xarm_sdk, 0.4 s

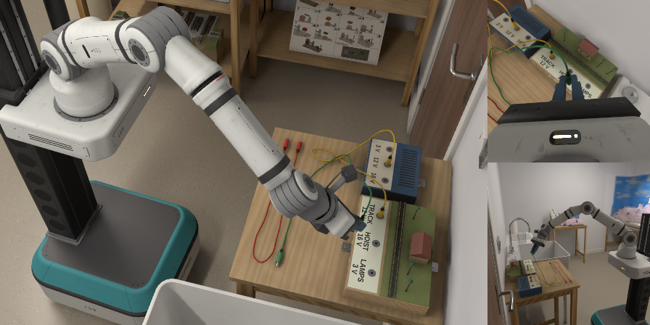R 798 -172 144, 55 39 -74, 72 -67 18, 10. Base. Camera 792 -867 1175, -20 58 -79, 94 33 0
arm.set_servo_cartesian([797.8, -172.4, 144.2, 166.3, -40.8, 56.0])
arm.set_gripper_position(78)
base.move(0.0, 0.0, 0.0)

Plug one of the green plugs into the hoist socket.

arm.set_servo_cartesian([834.0, -154.2, 127.7, 175.6, -60.4, 37.5])
arm.set_gripper_position(1)
base.move(-0.1, 0.0, 0.0)
